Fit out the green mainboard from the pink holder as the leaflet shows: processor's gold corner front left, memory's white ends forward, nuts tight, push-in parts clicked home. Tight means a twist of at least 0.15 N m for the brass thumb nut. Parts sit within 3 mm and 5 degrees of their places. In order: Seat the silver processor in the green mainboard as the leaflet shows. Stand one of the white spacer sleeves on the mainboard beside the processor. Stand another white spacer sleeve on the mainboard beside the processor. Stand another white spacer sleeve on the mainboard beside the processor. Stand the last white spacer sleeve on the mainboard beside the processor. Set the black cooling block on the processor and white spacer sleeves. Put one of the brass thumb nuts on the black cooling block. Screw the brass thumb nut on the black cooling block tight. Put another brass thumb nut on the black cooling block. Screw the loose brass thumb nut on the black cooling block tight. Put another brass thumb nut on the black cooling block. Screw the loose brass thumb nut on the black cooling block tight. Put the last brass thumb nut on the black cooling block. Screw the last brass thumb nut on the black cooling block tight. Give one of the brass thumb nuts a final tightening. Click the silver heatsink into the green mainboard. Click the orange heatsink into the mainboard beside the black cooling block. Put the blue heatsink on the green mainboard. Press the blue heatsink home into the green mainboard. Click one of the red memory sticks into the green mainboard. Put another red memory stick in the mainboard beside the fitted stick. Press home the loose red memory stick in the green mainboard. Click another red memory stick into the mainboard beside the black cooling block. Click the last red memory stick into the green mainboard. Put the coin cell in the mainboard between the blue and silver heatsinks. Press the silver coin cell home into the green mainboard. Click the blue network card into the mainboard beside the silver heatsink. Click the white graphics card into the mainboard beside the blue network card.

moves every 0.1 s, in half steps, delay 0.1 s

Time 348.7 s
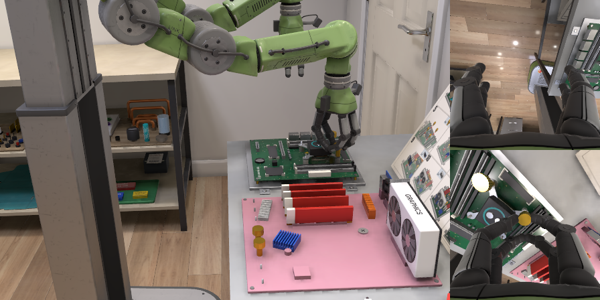C524 R560633543500600500563500422016t518484646i518516646m482506642r482494643e488564516 L544607632500600500506500400126t518574647i518426647m482426647r482574647e475569607

R494498517503622497500t500508497i500488496m500499500r500501500
R498498515503620497500t500506498i500490497m500501501r500499501
R502500517504622499500t500505498i500492497m500503501r500497501
R506500516504622499500t500504498i500494498m500504501r500496501
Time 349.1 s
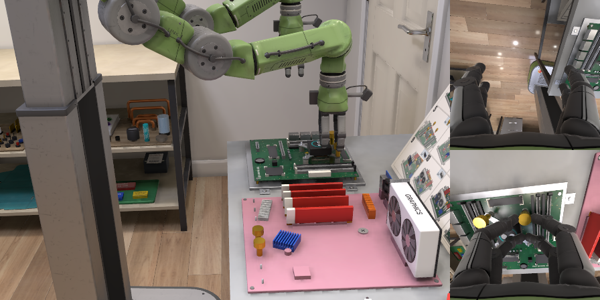C524 R559633547502600502472503404017t518484647i518517647m482507644r482492644e486567517 L544607632500600500506500400126t518574647i518426647m482426647r482574647e475569607

R508498514503622500500t500503499i500495498m500505501r500495501
R512498510503620500500t501502499i500495499m500504501r500496501
R514498509504620499500t501505499i500492498m500499500r500501500
R514498503504620499500t500507498i500488497m500495499r500505499
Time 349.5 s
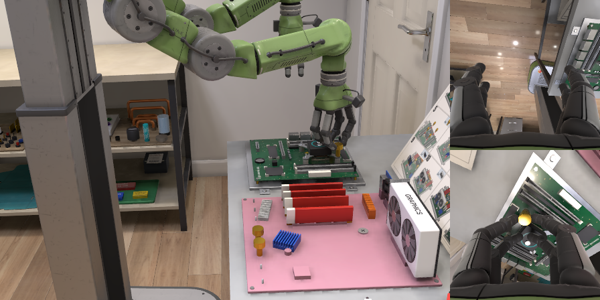C524 R561633550504600501414504450018t518483647i518517647m482512645r482488645e488568518 L544607632500600500506500400126t518574647i518426647m482426647r482574647e475569607

R516498499504622499500t500508497i500486495m500493497r500507497
R516498496503622497500t500507497i500489496m500497499r500503499
R516498494501620499500t500505498i500492497m500502500r500498500
R515498489503620500500t500504499i500494498m500504502r500496502
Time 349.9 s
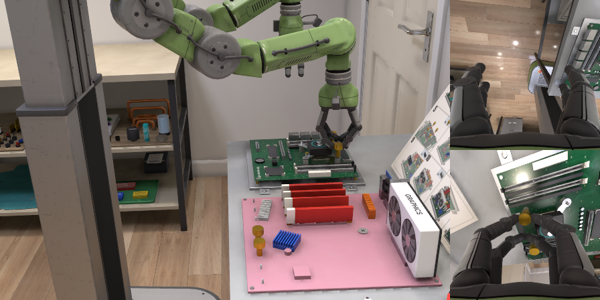C524 R565633550505600500406505533017t518484647i518516647m482507643r482493643e491567520 L544607632500600500506500400126t518574647i518426647m482426647r482574647e475569607

R512498486504620499500t500504499i500495499m500504502r500496502
R508498485503620497500
R505498482503622497500i500495499m500502501
R501498480504622499500t500503499i499496499m500502501r500498501
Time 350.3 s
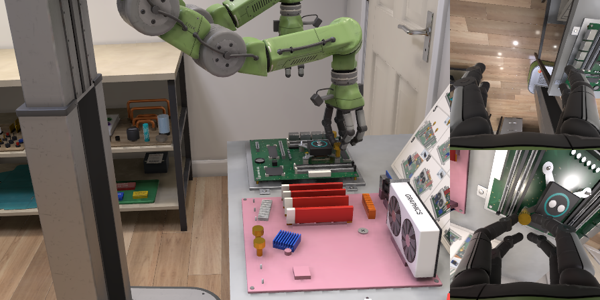C524 R568633548504600497463504593018t518483647i518517647m482511645r482489645e493566520 L544607632500600500506500400126t518574647i518426647m482426647r482574647e475569607

R495500480504622499500i499497499m500502501
R491500481503620500500m500502500r500497500
R489500483503620500500t500503499i499498499m500502500r500498500
R486500485503620500500t500502499
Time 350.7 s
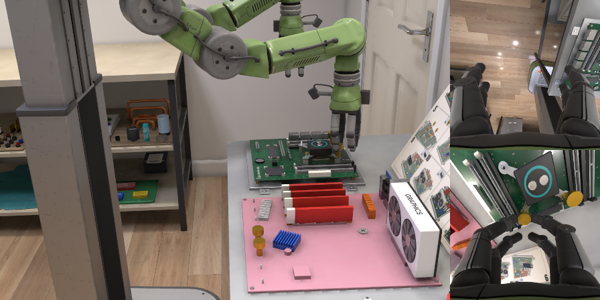C524 R567633544502600497548502588019t518483647i518517647m482513646r482487646e494567519 L544607632500600500506500400126t518574647i518426647m482426647r482574647e475569607

R484500488504622499500t500503499i499496499m500499500r500501500
R482500492503622497500t500506498i499493498m500496499r500504499
R482500495501614499500t500508497i499490497m500493498r500506498
R487498498501572499500i499491497m500495498
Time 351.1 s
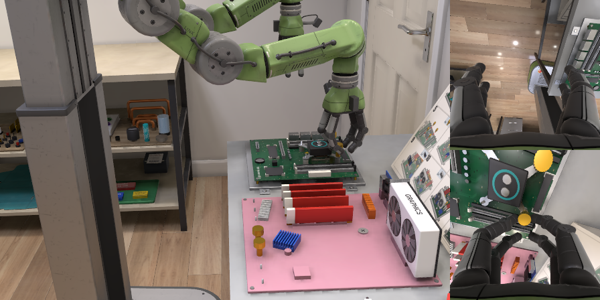C524 R565633542500600498598500520018t518483647i518517647m482513646r482487646e491570517 L544607632500600500506500400126t518574647i518426647m482426647r482574647e475569607

Rt501506498i499493497m500498499r500502499
R499498499500504500500t501505499i499494498m500502501r500499501
R499498499t500504499i499495498m500503501r500497501
Rt500503499i499496499r500498501
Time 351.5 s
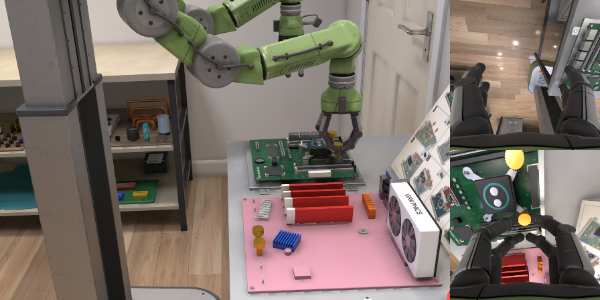C524 R563633541500600498599500489018t519483647i518517647m482509645r482490645e490571516 L544607632500600500506500400126t518574647i518426647m482426647r482574647e475569607

Rt500501500i500499500m500499500r500500499
Rt500500499i500501500m500498499r500501499
Rt500499499m500499499r500500499
Rt500498500i500502500m500501500r500498500
Rt500498500i500502500m500503500r500497500
Rt500495500i500505500m500508501r500493501
Rt500497500m500510502r500492502
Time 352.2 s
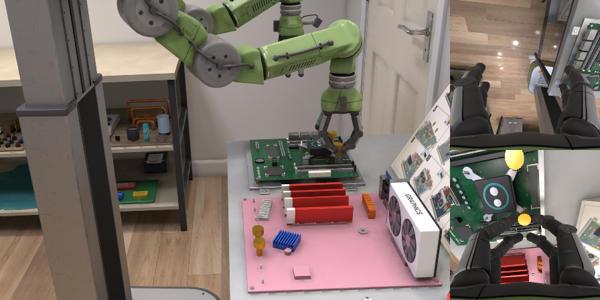C524 R563633542500600498599500489023t518480647i518519647m482510644r482488644e490571516 L544607632500600500506500400126t518574647i518426647m482426647r482574647e475569607

Ri500502500m500509502r500492502
Rm500506501
R499500499500496500500r500497501
R501500499500476500500m500502500r500498500
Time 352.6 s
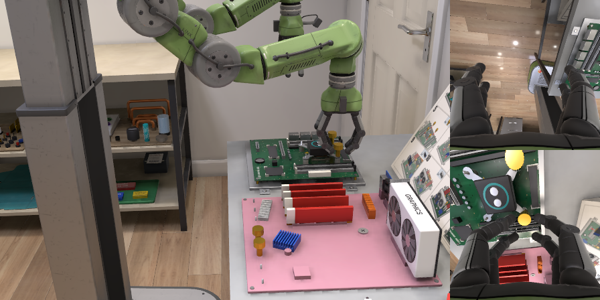C524 R563633542500600498599500489029t518477647i518522647m482521646r482479646e490571516 L544607632500600500506500400126t518574647i518426647m482426647r482574647e475569607

R504498499500450500500
R510494502499420501500r500499500
R514492503497396500500
R514492506497382500500
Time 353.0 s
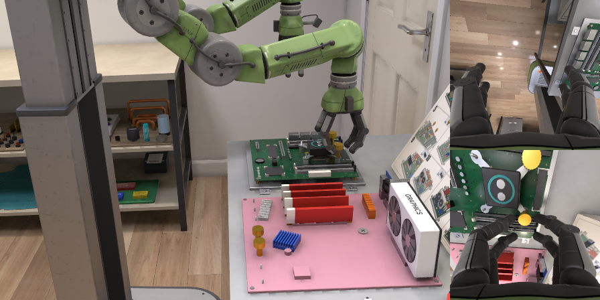C524 R565633542500600498598500522029t518477647i518522647m482522646r482478646e492570517 L544607632500600500506500400126t518574647i518426647m482426647r482574647e475569607

R511496509497378500500
R508498514496378501500
R506498516496380501500
R499498517497380500500
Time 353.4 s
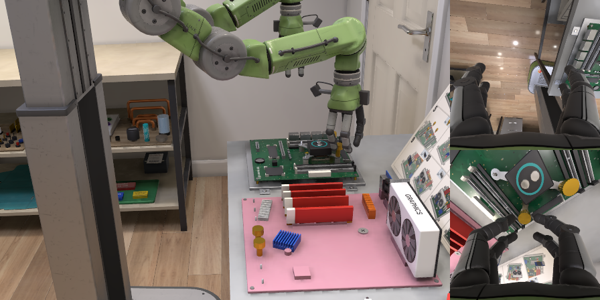C524 R568632544503600496538503593029t518477647i518522647m482522646r482478646e494567519 L544607632500600500506500400126t518574647i518426647m482426647r482574647e475569607

R496498517499380501500
R492500515497378500500
R491498514497380500500
R487498512497380500500
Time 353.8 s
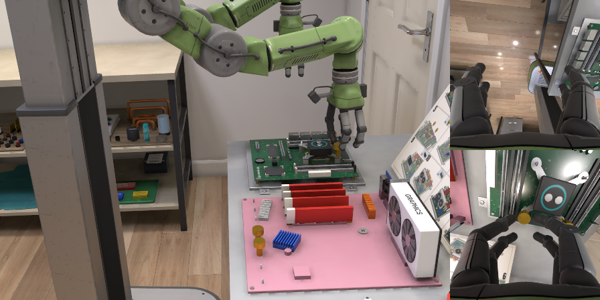C524 R568632548504600497464504593029t518477647i518522647m482522646r482478646e493566520 L544607632500600500506500400126t518574647i518426647m482426647r482574647e475569607

R484500509496378501500
R481500506496378501500
R480500502499380501500
R480498499499380501500
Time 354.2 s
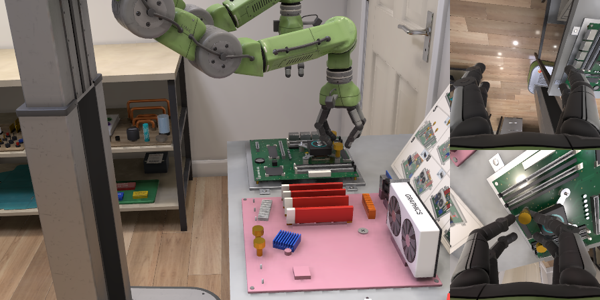C524 R565632550505600499406505533029t518477647i518522647m482522646r482478646e491567520 L544607632500600500506500400126t518574647i518426647m482426647r482574647e475569607

R480498493497380500500
R481500491497378500500
R484500488496380501500
R486500485496380501500
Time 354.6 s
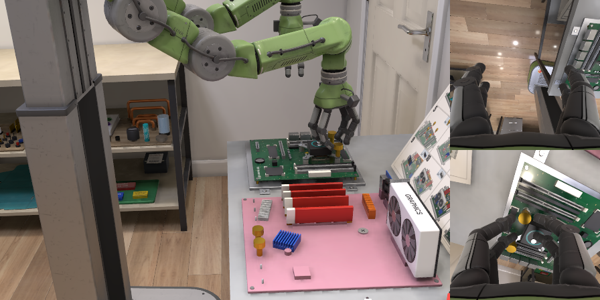C524 R561632550504600502414505450029t518477647i518522647m482522646r482478646e487568518 L544607632500600500506500400126t518574647i518426647m482426647r482574647e475569607

R491498484497380500500
R492500483499380501500
R495498480497378500500
R500500479496378501500
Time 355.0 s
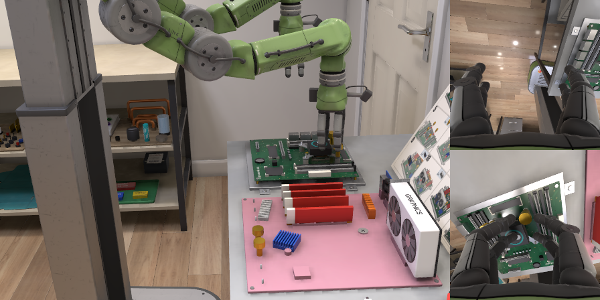C524 R559632547502600502482503402029t518477647i518522647m482522646r482478646e486567517 L544607632500600500506500400126t518574647i518426647m482426647r482574647e475569607

R504500480496380501500
R509500483497380500500
R509502486497386500500
R507500490499426501500
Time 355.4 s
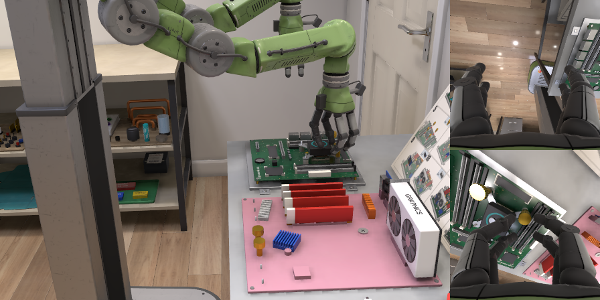C524 R560633543500600501563500422029t518477647i518522647m482522646r482478646e488565516 L544607632500600500506500400126t518574647i518426647m482426647r482574647e475569607

hold
R499498499500496500500
hold
Rt500503500i500496499m500498500r500502500
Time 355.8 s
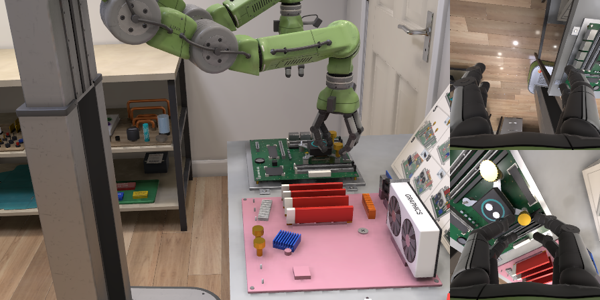C524 R561633542499600500585500447029t518477647i518522647m482522646r482478646e489563516 L544607632500600500506500400126t518574647i518426647m482426647r482574647e475569607

Rt500505500i500494499m500496500r500505500
Rt500505500i500494500m500496500
Rt500504500i500496500m500496500r500505500
Rt500504498i500495498m500495498r500505498
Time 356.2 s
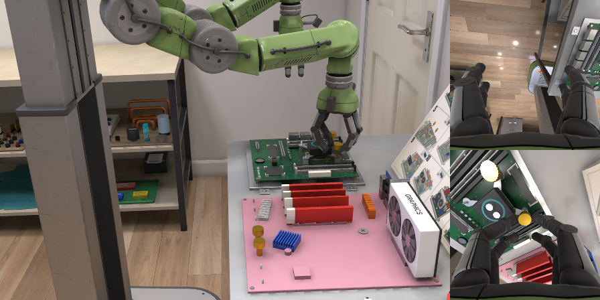C524 R561633542500600500585500447021t518482647i518518647m482519646r482481646e489563516 L544607632500600500506500400126t518574647i518426647m482426647r482574647e475569607

Rt500513495i500482492m500483493r500517493
R496500498500504500500t500520491i500472486m500474488r500526487
R494498500501524499500t500518492i500474488m500481491r500519491
R491498502501550499500i500475489m500488495r500512495
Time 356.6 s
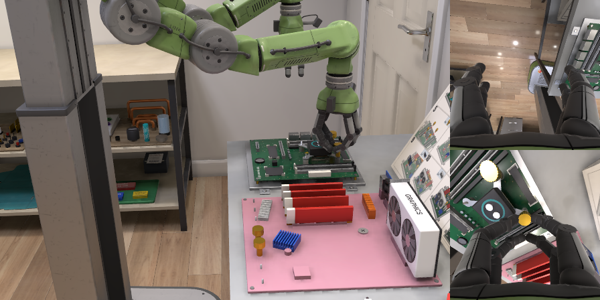C524 R561633542499600500584500446016t518484646i518516646m482506641r482495641e489563516 L544607632500600500506500400126t518574647i518426647m482426647r482574647e475569607

R490498507501582499500t500515494i500478491m500491497r500509497
R488498511503606500500t500513495i500481493m500493498r500507498
R489498515504618499500t500512496i500483494m500495498r500505498
R494500517504620499500t500510497i500486495m500498499r500502499
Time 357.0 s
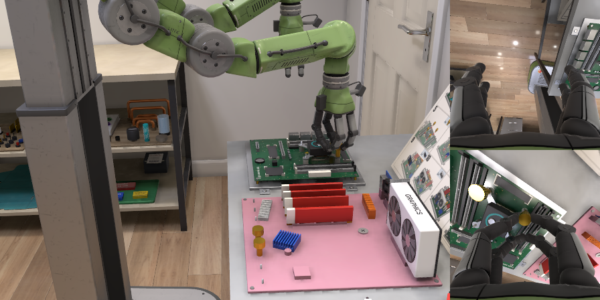C524 R560633544500600501545501411016t518484646i518516646m482506643r482495643e487565516 L544607632500600500506500400126t518574647i518426647m482426647r482574647e475569607

R498500518504622499500t500508497i500489496m500501500r500499500
R502500517504620499500t500506498i500491497m500503501r500497501
R505500514503622500500t500504499i500493498m500504502r500496502
R508500514503620500500t500503499i500494498m500505502r500495502
